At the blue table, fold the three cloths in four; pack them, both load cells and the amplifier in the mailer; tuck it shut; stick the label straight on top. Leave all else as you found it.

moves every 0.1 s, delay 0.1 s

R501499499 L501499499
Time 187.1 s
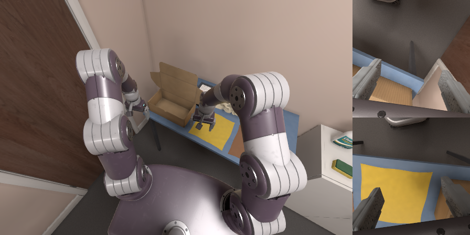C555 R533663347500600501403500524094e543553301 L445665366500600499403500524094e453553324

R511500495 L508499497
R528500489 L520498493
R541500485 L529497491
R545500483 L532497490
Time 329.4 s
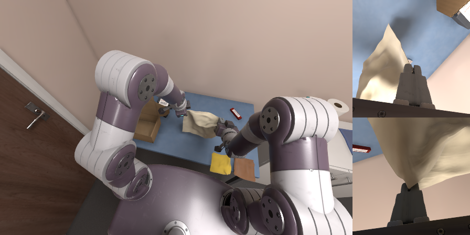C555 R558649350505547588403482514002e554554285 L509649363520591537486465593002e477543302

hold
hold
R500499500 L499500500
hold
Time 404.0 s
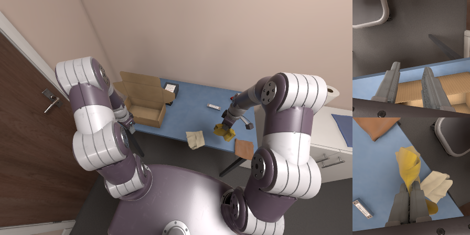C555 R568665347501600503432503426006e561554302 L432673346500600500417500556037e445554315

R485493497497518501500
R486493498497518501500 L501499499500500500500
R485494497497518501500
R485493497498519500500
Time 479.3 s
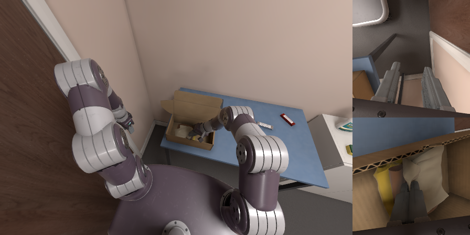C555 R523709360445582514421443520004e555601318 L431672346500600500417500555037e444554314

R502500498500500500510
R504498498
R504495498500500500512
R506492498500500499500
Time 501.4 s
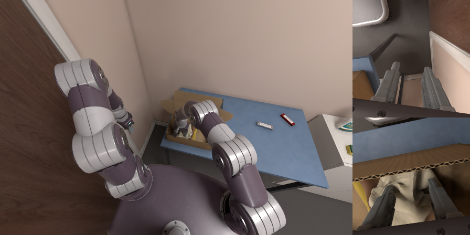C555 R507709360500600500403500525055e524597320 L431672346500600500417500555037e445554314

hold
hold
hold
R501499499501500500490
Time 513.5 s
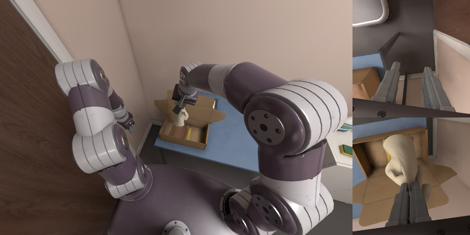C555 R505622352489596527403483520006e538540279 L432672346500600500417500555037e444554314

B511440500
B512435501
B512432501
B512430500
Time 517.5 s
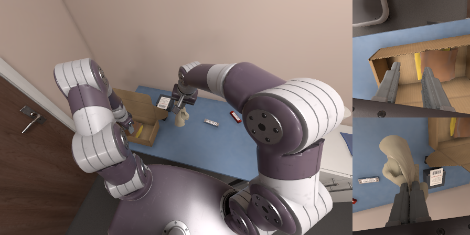C555 R504622352489596527403483520006e539540279 L431672346500600500417500555037e445554314

hold
hold
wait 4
R500502499
R497518499497500499500
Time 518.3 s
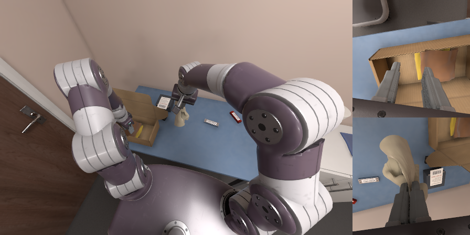C555 R504622352489596527403483520006e539540279 L431672346500600500417500555037e445554314

R494536499494501498500
R493546499493501498500
R492547500493501498500
R492546499493501498500
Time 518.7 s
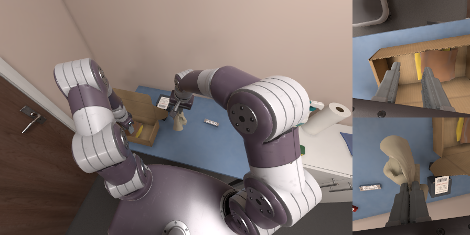C555 R502634352492598520403487522006e535545286 L431672346500600500417500555037e445554314

R493546498494501498500
R496546498495500499500
R499547499496500499500
R500547499497500499500
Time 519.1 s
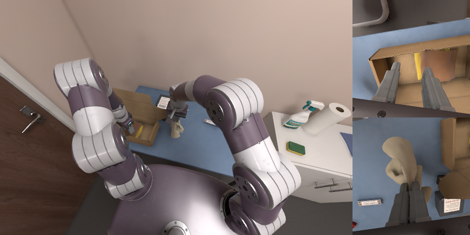C555 R499654352495599511403492524006e528555297 L431672346500600500417500555037e445554314

R501545499497500499500
R508536497498500501500
R517527495500500502500
R521521493501500503500
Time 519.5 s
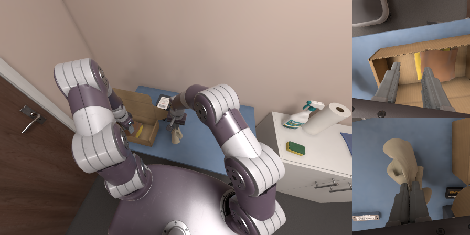C555 R500673352496600506403495524006e525566305 L431673346500600500417500555037e445554314

R521519493
R521520493500500502500
R521521494500500503500
R522519494500500503500
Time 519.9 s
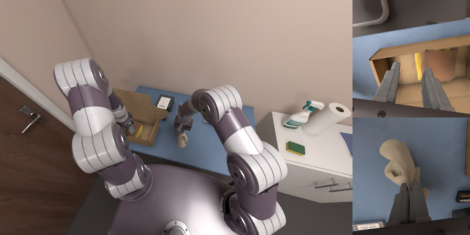C555 R508682350493600506403491524006e529569308 L431672346500600500417500555037e444554314

R524517493500500502500
R524516492500500502500
R524516492499500502500
R524516492499500502500
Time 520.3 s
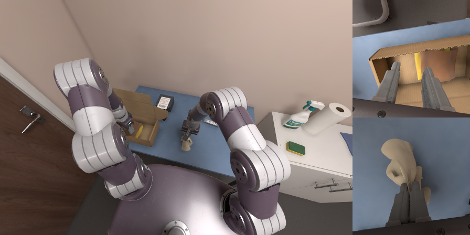C555 R517690348489599506404488524006e534573311 L431672346500600500417500555037e445554314

R524516493500500502500
R524517493500500503500
R525517492
R525515492500500502500
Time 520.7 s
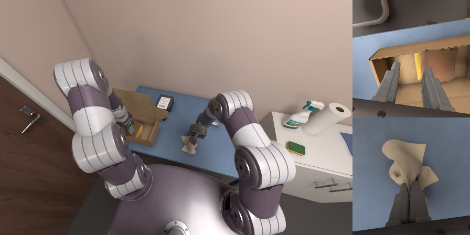C555 R527698345485599505404484524006e542578313 L431672346500600500417500555037e445554314

R525514492500500502500
R525513492500500503500
R526513492501500503500
R526513492501500502500
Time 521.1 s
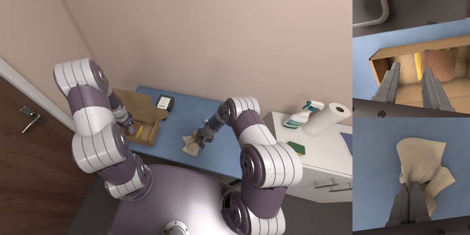C555 R536703343482598504405482524006e550584312 L431672346500600500417500555037e444554314

R526513492501500502500
R526512493501500502500
R525511493501501502500
R516507495
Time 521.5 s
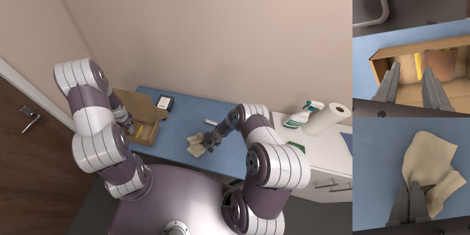C555 R548710340478597506406477524006e559589310 L431672346500600500417500555037e444554314

hold
hold
hold
hold
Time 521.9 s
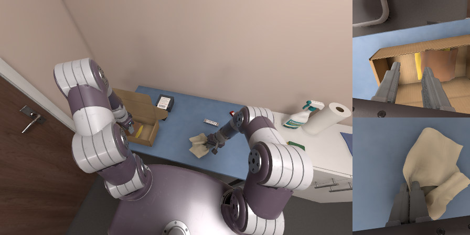C555 R552712339477597506406476524006e562591310 L431672346500600500417500555037e444554314

R501501499500500501510 L518500498500499500500
R502502499500500501522 L535502497500498500500
R503501498 L544502496500498500500
R503498498500500500504 L545502496500498500503
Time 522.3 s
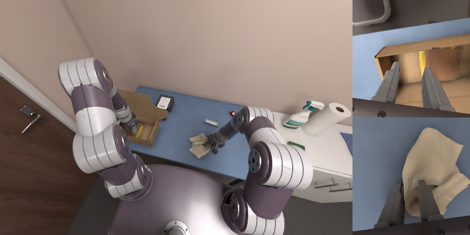C555 R552712339476597506406476524028e563592310 L438673346500600500416500554037e448554315

R504493498 L545503495500498500500
R505488497500500499504 L544503495500498499500
R509479496500500497500 L544503495500497499500
R512472494499500495504 L543503496
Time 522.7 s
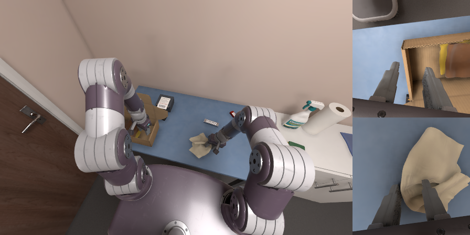C555 R553711338477597506406476524036e563590309 L453674345499600500415499552040e458554315

R514469493498500494500 L543505496500498499500
R514469492498499494508 L543508497500498499506
R516471490498499493500 L542512497500497499500
R520474487498500492508 L541515496500497499503
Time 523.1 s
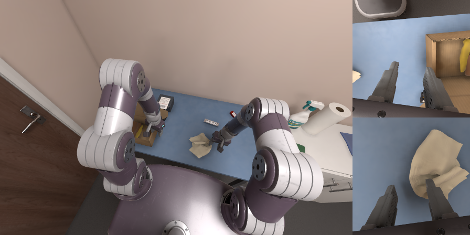C555 R559698336484599505404484524048e563577307 L473677344499600500413499549046e469555317

R522476484498500492500 L541515496500497498500
R521478484497500493500 L541515496500498498504
R513486490498500495500 L541515496500498499500
R505494496 L541515496500497499503
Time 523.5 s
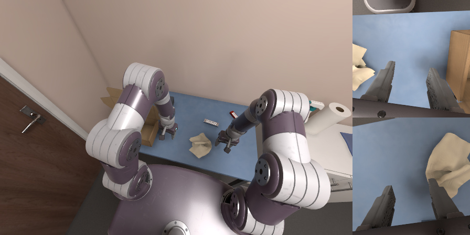C555 R567688330495600502403494524056e565566303 L490683343499600500411499545053e480561319

L540515497500497499500
L538515497500498499500
L525509497
L509503498501499499500
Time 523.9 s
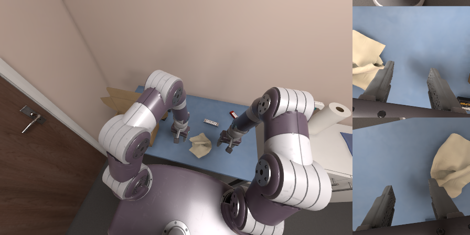C555 R569687329497600501403497525056e565565302 L506690342499600500409499542056e492568320

hold
L499499499
hold
R500500499
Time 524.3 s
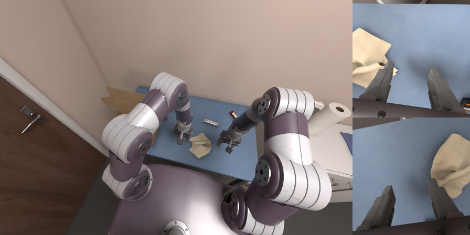C555 R569687329497600501403497525056e565565303 L509691342500600500409499541056e494569320

R492502499500500500496 L495500503500499500496
R476506500500501499500 L486500509500497500500
R464509501500502499495 L479500514500495500496
R459510502500502499500 L476501516500494500500
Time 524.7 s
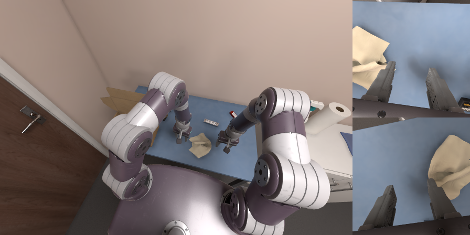C555 R564688330497600501403497525052e561566304 L506691343500600500408499540052e491569321

R459510502500502499495 L476501517500494500496
R460510501499502499500 L478501516500494500500
R462511501500502499497 L478500516500494500496
R464515501500502499500 L478501515500494500500
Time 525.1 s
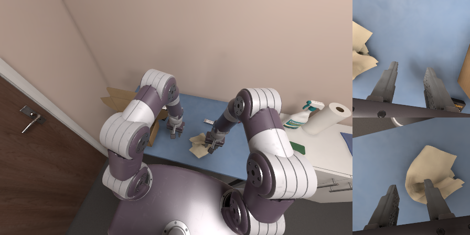C555 R548693330499600500404499528042e550569307 L497691350500600500405500531044e486570326

R468521501500502500500 L482500512501495500500
R471527501500502501500 L491500506
R474530501500502501496
R475532501501502500500 L501499499500500501500
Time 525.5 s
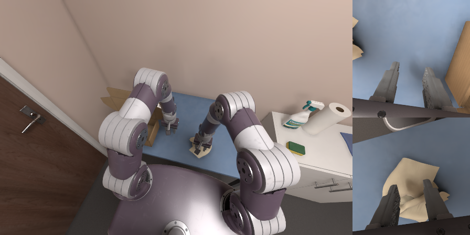C555 R535701331500600500405501531039e539577311 L490692355501600500403501525040e481571328

R481525501
R490512500
R497502499500500501500
hold
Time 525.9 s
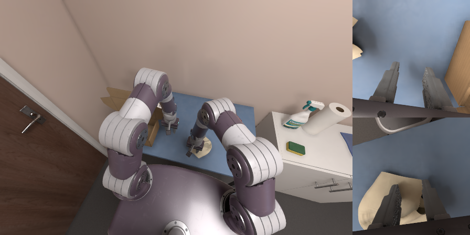C555 R527711332501600500406501533035e532587313 L490692355500600500403500525040e481571328

hold
hold
R501508501
R502516502
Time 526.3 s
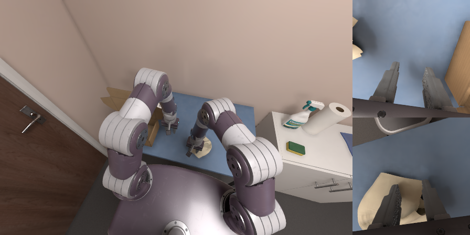C555 R527711332500600500405500533035e532587314 L490692355500600500403500525040e481571329

R502517501
R501513500
R500508499
R500505499501500500494 L500499498
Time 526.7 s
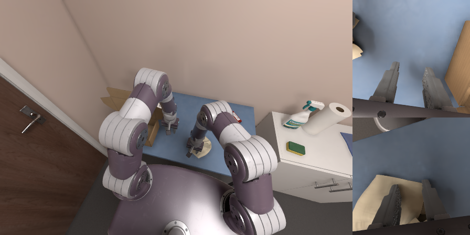C555 R527718332500600500406500533035e532593316 L490692355500600500403500525040e481571328

R501502499
R503501498500500500490
R504501498500500501490
R504502497500500501495
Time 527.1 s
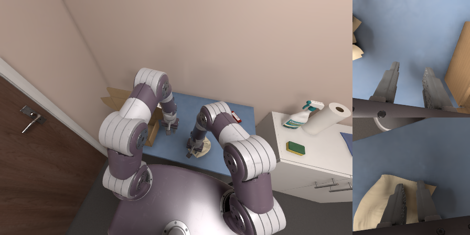C555 R528719333501600500406500533020e533594316 L490692355500600500403500525040e481571329

R504501497
R504501497500500500494
R504501497
R504501497500500500495
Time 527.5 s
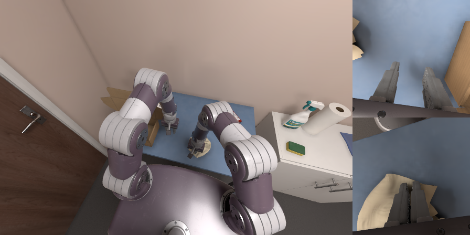C555 R529718332500600500406500533007e534593316 L490692355500600500403500525040e481571329

R504501497
R504501497
hold
hold
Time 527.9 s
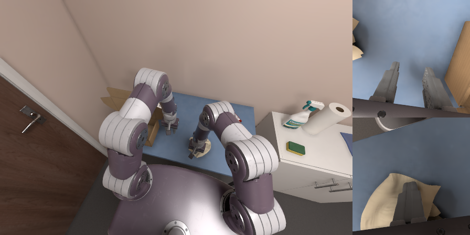C555 R531718332500600501406500533000e535593316 L490692355500600500403500525040e481571329

hold
R501493498
R501485498
R504477497
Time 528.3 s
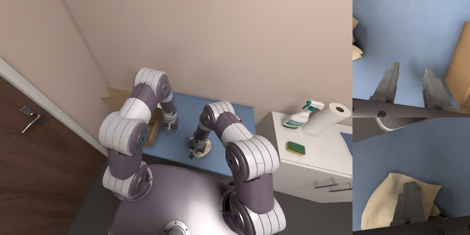C555 R531718331500600500406500533000e535592316 L490692355500600500403500525040e481571328

R506474496
R505482496
R502493498
hold
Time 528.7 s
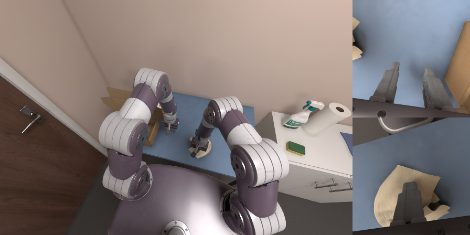C555 R533709330500600501406500533000e537584314 L490692355500600500403500525040e481571329

hold
R494503502499500497530
R488507504498500494536
R485512505498500495500
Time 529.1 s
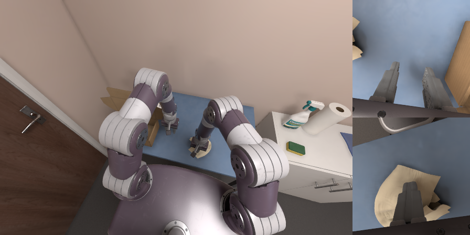C555 R532709331501600500406501533000e536585314 L490692355500600500403500525040e481571328

R487514504
R492515502
R498515500
R500512499
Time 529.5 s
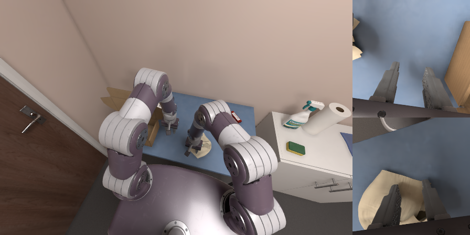C555 R527715333506600497406507533036e530591315 L490692355500600500403500525040e481571328

R501509499501500500495
R501505499
R503503497500500500492
R504503497
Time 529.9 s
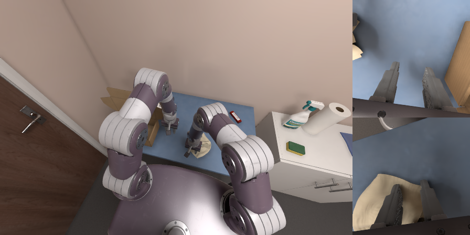C555 R527719333506600499406506533031e530595315 L490692355500600500403500525040e481571329

R504502497499500500496
R505502497
R505502497500500500494
R504502496
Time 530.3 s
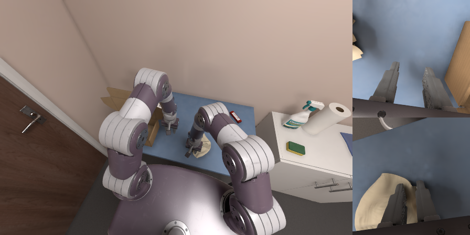C555 R528719333505600498406506533019e531594316 L490692355500600500403500525040e481571329

R504502497500500500496
R504502497
R504502497499500500495
R504502496499500500495
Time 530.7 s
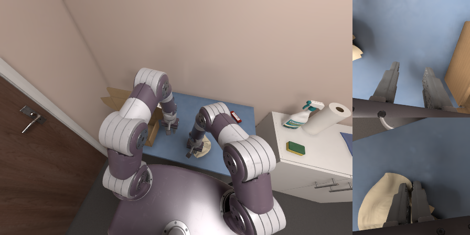C555 R529719332505600499406506533010e532594316 L490692355500600500403500525040e481571329

R504502496
R504502497
hold
hold
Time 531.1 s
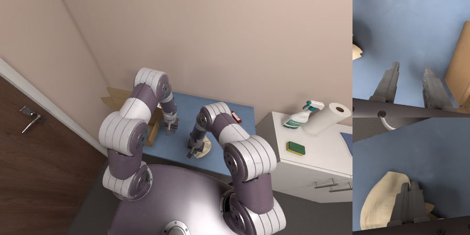C555 R530719332506600498406506533003e533594316 L490692355500600500403500525040e481571329

hold
R500494498501500503500
R500485498502501506500
R503476498
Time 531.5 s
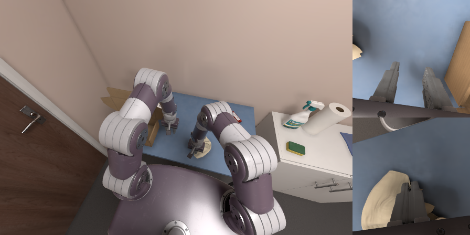C555 R530717331503600499406503533003e533593316 L490692355500600500403500525040e481571328

R506473496
R505481496
hold
hold
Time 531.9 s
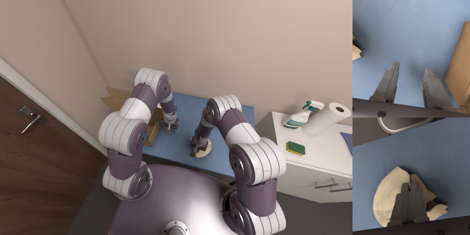C555 R532709331500600500406500533003e536584315 L490692355500600500403500525040e481571329

hold
hold
R507491497500498500500 L507501496
R515483494500496500500 L514502492
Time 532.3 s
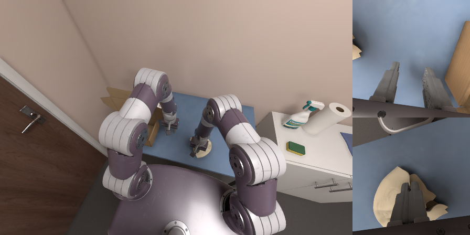C555 R532709330500600500406500533003e536584314 L490692355500600500403500525040e481571328

R519480493500495500500 L519502491
R520481493500495500500 L519502491
R521484494500495500500 L518502491
R522488493500495500500 L517502491
